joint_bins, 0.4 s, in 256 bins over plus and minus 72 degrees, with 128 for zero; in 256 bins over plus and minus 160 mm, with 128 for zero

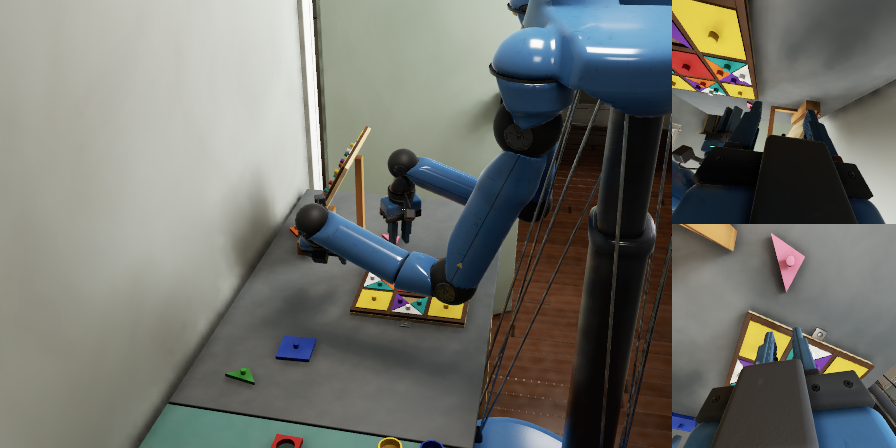R joints -2 -8 120 -5 -108 55, 387 -228 865, 7 -9 -99, -82 -58 0, 25. L joints -12 13 95 38 -94 111, 514 -20 922, 5 -64 -77, 100 3 4, 60. Torso joints 706. Base. Camera 60 1460 1858, 25 -84 -48, -97 -26 -4

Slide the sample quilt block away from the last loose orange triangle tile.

170 127 129 136 125 88 68 120 133 116 139 158 115 164 128 128 128 128
